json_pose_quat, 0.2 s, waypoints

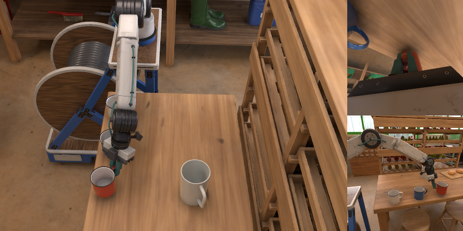R 203 -877 824, -19 -29 -94, 82 -57 0, 13. Camera 394 -1707 2012, 2 69 -73, 100 1 3
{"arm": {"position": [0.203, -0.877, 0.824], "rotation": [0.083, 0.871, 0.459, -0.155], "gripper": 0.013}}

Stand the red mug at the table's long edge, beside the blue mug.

{"arm": {"position": [0.203, -0.877, 0.822], "rotation": [0.084, 0.871, 0.458, -0.156], "gripper": 0.001}}
